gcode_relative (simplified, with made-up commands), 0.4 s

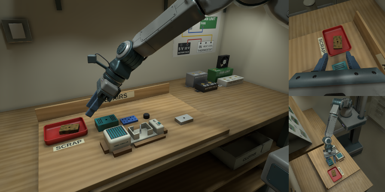R 542 573 104, 11 62 -77, 99 -16 1, 52. Base. Camera -19 617 387, 84 -36 -41, -40 -92 0

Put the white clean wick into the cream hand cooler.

G91 G1 X-22.8 Y-92.2 Z8.6 A-0.9 B-0.1 C4.0 S51.7
